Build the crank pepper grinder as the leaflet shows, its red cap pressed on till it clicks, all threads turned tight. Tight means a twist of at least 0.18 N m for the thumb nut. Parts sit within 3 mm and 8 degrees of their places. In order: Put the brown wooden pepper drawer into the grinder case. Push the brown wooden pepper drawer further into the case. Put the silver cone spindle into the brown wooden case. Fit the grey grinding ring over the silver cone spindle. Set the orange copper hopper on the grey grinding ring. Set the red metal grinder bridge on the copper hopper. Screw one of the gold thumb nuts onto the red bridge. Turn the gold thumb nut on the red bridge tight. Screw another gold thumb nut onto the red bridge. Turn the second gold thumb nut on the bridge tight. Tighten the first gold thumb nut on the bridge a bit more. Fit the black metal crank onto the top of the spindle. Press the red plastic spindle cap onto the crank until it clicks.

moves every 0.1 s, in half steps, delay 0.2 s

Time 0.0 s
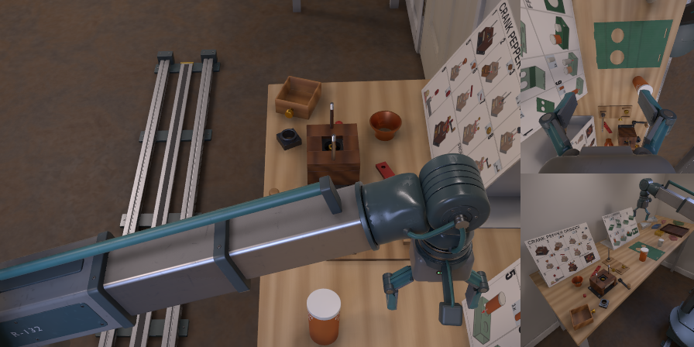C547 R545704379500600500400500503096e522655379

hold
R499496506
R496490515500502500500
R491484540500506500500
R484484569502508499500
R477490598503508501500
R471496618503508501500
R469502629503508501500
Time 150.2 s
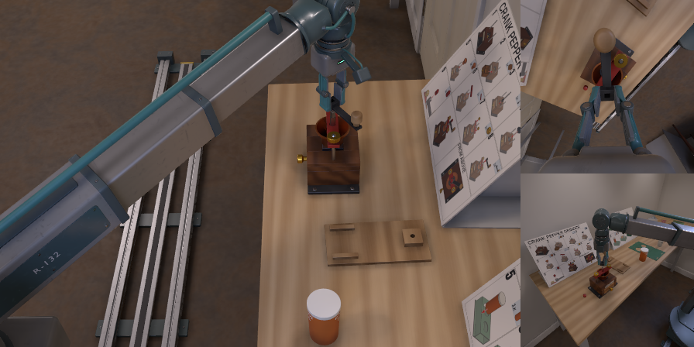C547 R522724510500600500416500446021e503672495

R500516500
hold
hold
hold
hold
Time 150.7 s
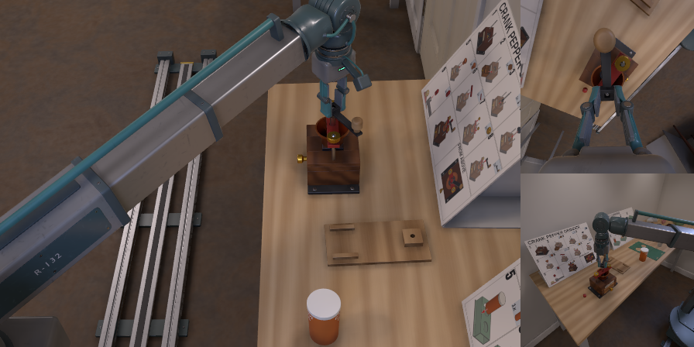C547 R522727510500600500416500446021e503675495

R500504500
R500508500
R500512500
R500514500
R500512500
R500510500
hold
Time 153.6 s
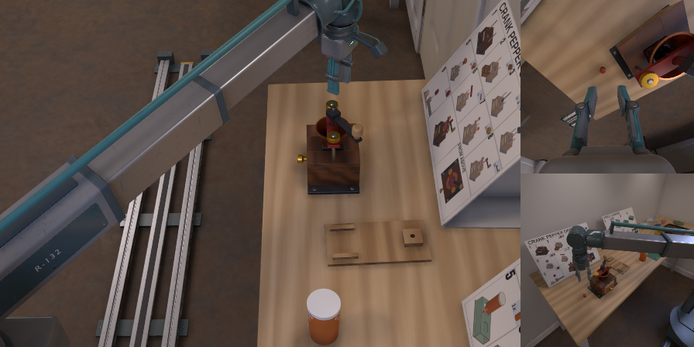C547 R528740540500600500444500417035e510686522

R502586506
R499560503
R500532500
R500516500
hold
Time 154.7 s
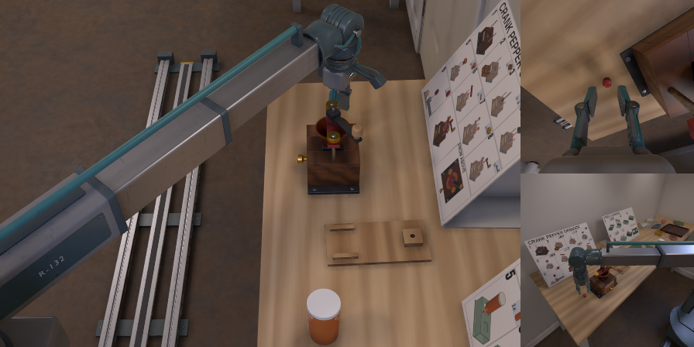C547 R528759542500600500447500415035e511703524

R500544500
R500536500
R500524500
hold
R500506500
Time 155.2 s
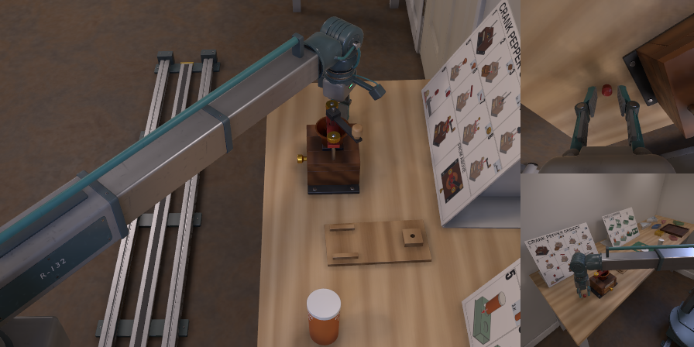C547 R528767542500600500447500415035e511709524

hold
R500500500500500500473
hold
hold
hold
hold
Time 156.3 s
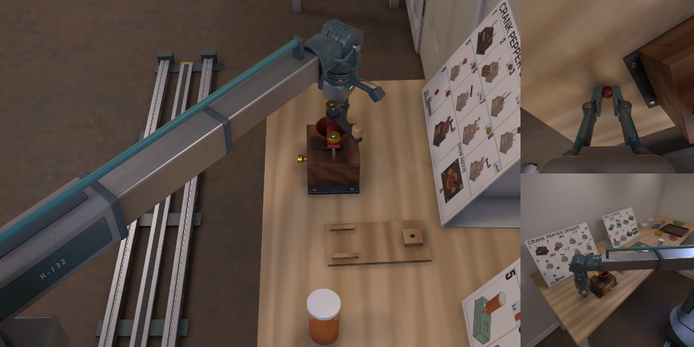C547 R528767542500600500447500415017e511710524

R500490500
R500474500
R500446500
R499420498
R499396496
R498382489
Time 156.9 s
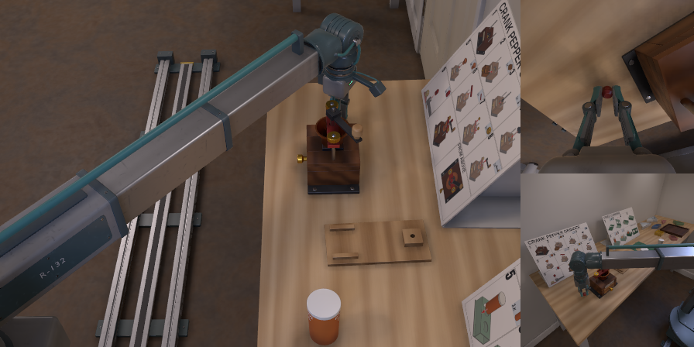C547 R528760542500600500447500415017e510703524

R497374481
R493374468
R490378453
R487388438
R481404419
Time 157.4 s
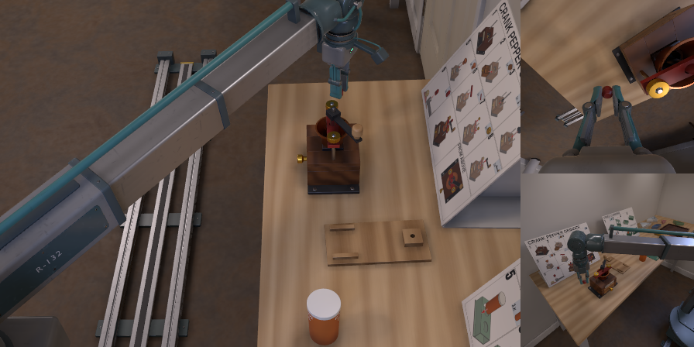C547 R527735537500600500447500415017e509681520

R478424404
R477452395
R478474399500502500500
R482494420
R488502443
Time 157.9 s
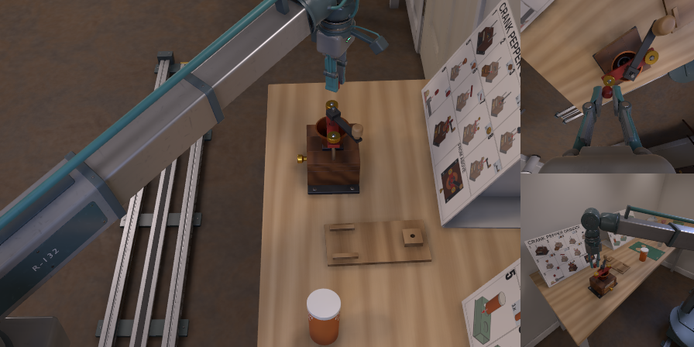C547 R523720518500600500447500415017e505668502

R494504470
hold
hold
hold
hold
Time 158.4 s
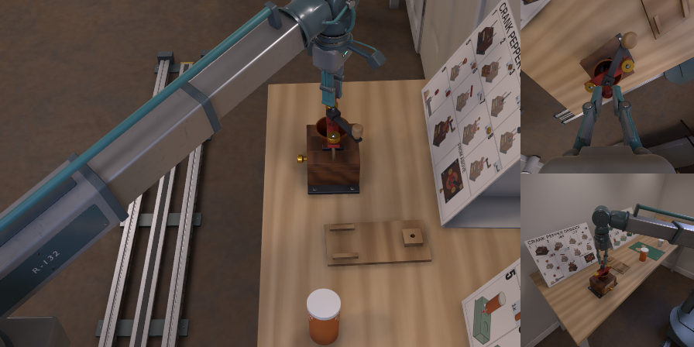C547 R521720511500600500446500416017e503668495

R501506497
R502512496
R504516495
R503516498
R502516499
R500514500
R500510500
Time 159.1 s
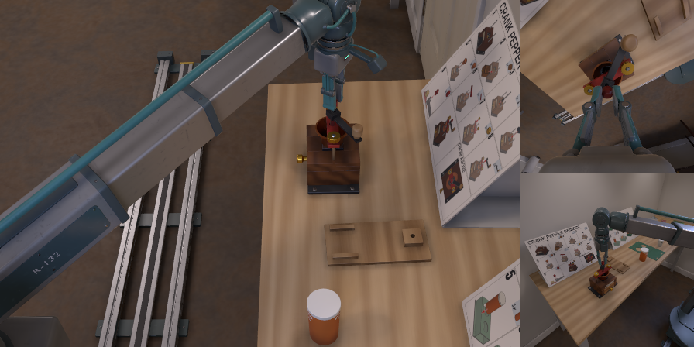C547 R522723510500600500446500416017e503671494

R500506500
hold
hold
hold
R500504500
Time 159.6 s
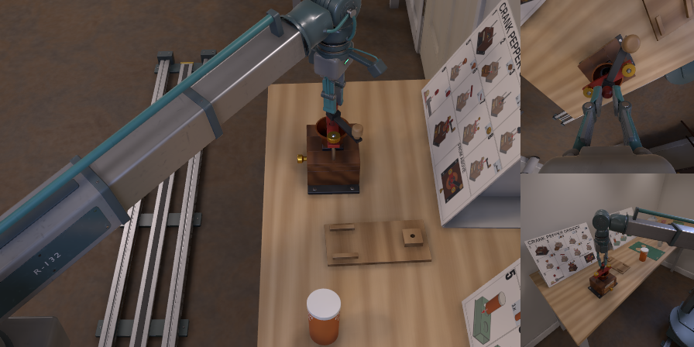C547 R522724510500600500446500416017e503672494

R500510500
R500514500
R500518500
R500518500
R500522500
R500524500
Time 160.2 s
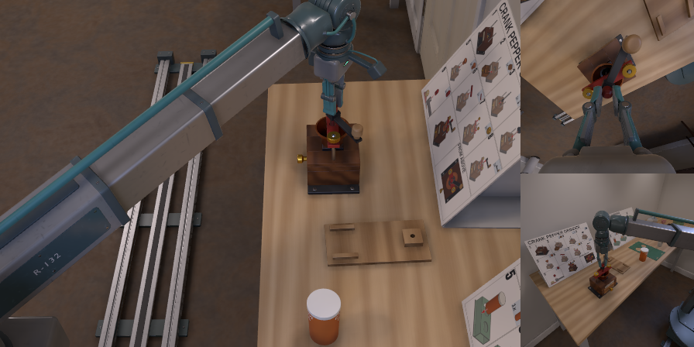C547 R522725510500600500446500416017e503673494

hold
hold
R500516500
R500506500
R500498500
R500492500
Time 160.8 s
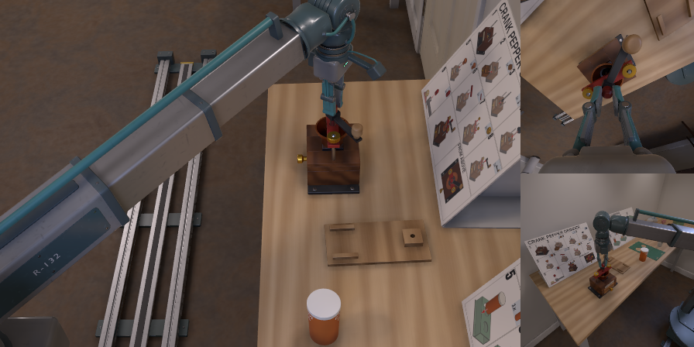C547 R522726510500600500446500416017e503673494

R500490500
hold
hold
hold
hold
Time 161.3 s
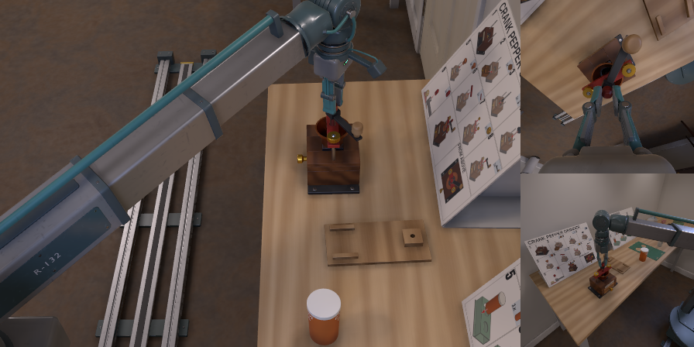C547 R522725510500600500446500416017e503672494

R500504500
R500508500500500500518
hold
hold
hold
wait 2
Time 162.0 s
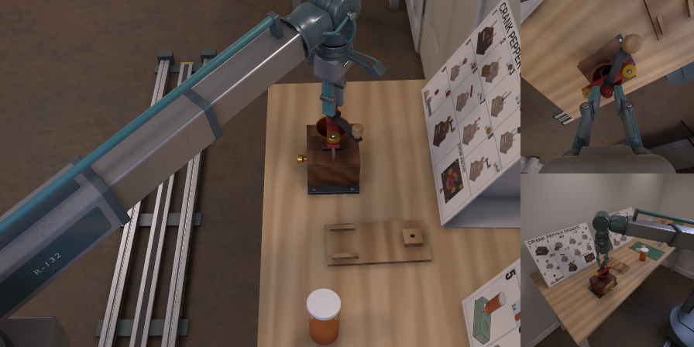C547 R522726510500600500446500416034e503673494

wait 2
R500490500
R500478500
R500454500
R500434500
R500418500
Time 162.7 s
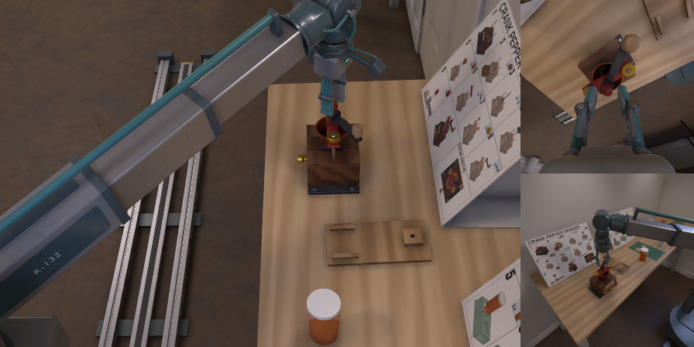C547 R522722510500600500446500416035e503670494

R500414500
R500430500
R500450500
R500474500
hold
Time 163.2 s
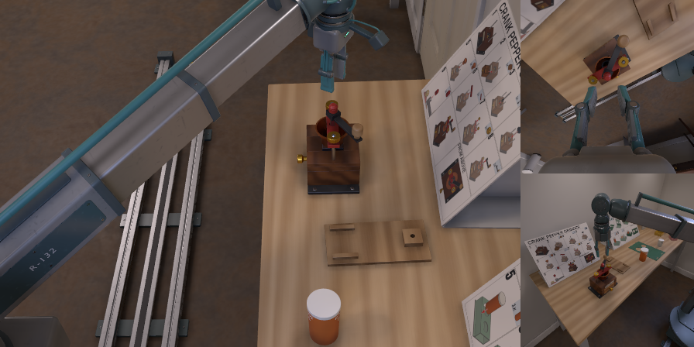C547 R522707510500600500446500416035e503657494

hold
hold
hold
hold
hold
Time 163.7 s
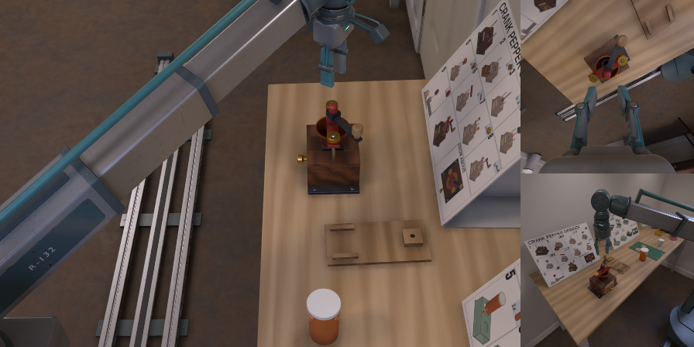C547 R522706510500600500446500416035e503655494

hold
hold
hold
hold
hold
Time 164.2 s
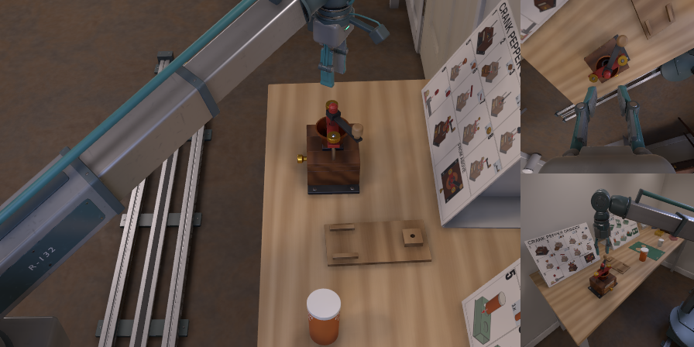C547 R522706510500600500446500416035e503656494

done
